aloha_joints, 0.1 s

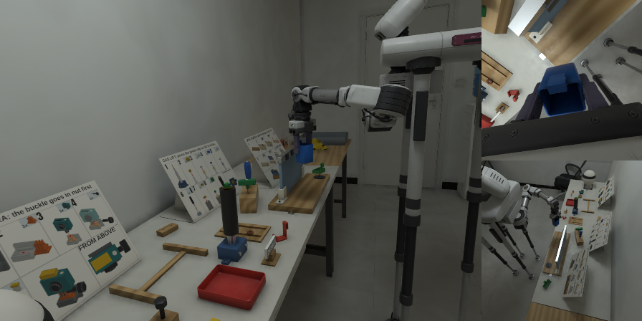R joints -101 103 73 133 69 93 -4, 521 168 260, 0 0 -100, -53 -85 0, 55. Torso joints 658. Base. Camera 259 1381 517, 40 -89 -23, -92 -39 -7
[-1.755, 1.795, 1.266, 2.327, 1.201, 1.628, -0.065, 0.50, 0.658, 0.000, 0.000, 0.000]

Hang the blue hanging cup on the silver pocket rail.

[-1.649, 1.850, 1.278, 2.363, 1.160, 1.565, -0.482, 0.41, 0.659, 0.000, 0.000, 0.000]
